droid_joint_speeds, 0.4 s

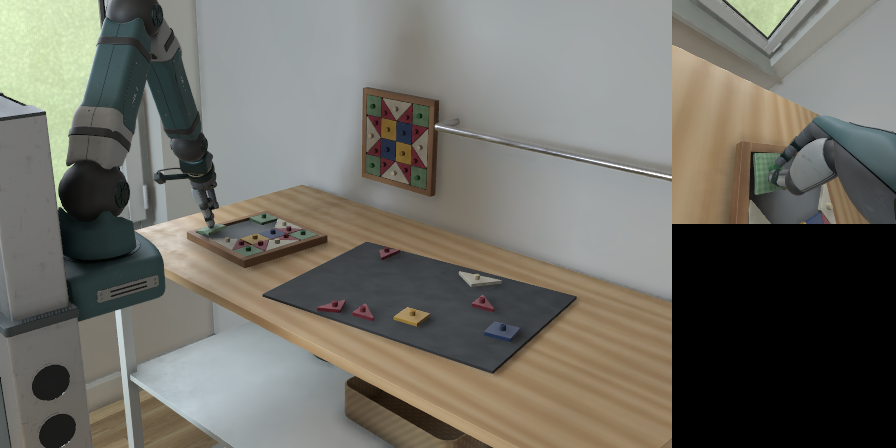R joints -36 29 122 -6 -19, 464 300 46, 10 -16 -98, 63 78 -6, 1, tips 15 35 124, 16 57 126, 7 44 68. Torso joints 572. Base. Camera -488 -1322 710, 60 73 -34, 77 -64 0

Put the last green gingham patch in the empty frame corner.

[-0.03, 0.00, 0.02, -0.02, -0.01, 1.00, 0.000, 0.000, 0.000, 0.000, 0.000, 0.000, 0.000, 0.000, 0.000, 0.000, 0.000, 0.000, 0.000]
